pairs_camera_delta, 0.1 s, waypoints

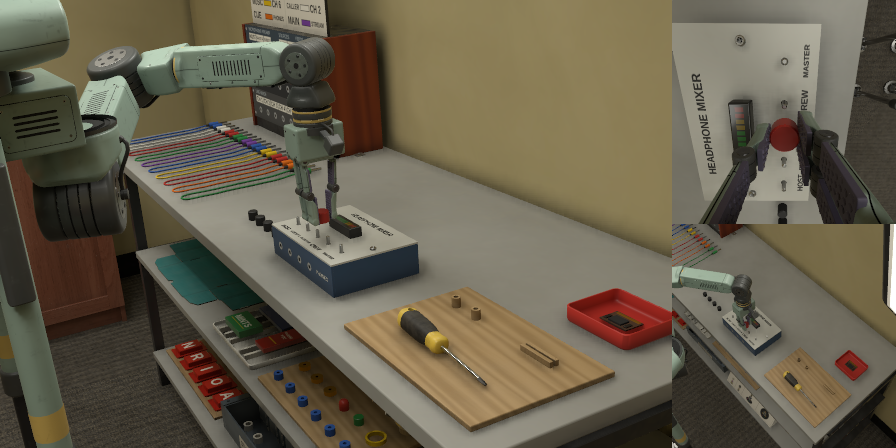R -25 -24 1425, 8 94 34, -89 22 -40, 26. Base. Camera 576, -8 -94 -34

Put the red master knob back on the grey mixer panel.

position x=+11 y=+8 z=-21 rotation rx=-0.2 ry=+0.4 rz=+0.1 grip=-8 | base forward=+0 left=+0 turn_left=+0.0
